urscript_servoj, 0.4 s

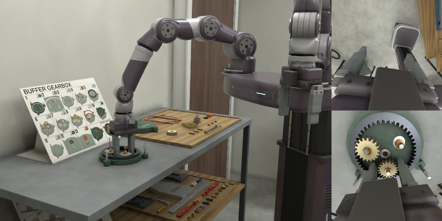R joints 7 66 14 73 0 27 73, 519 -248 32, 0 0 -100, -99 -17 0, 52. L joints 39 -5 28 128 0 29 -39, 248 341 274, 0 0 -100, 0 -100 0, 94. Torso joints 863. Base. Camera 973 1089 483, -41 -89 -20, -91 42 1
servoj([0.1278, 1.1581, 0.2480, 1.2668, -0.0001, 0.4668, 1.2759]) # right
rq_move(115) # right
servoj([0.6841, -0.0913, 0.4888, 2.2391, 0.0002, 0.5044, -0.6844]) # left
rq_move(0) # left
set_torso([0.863])
set_base([0.000, 0.000, 0.0000])

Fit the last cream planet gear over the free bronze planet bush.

servoj([0.1795, 0.9730, 0.3007, 1.4462, 0.0001, 0.4179, 1.2327]) # right
servoj([0.6841, -0.0928, 0.4888, 2.2405, 0.0002, 0.5042, -0.6845]) # left
set_base([0.000, 0.000, 0.0002])
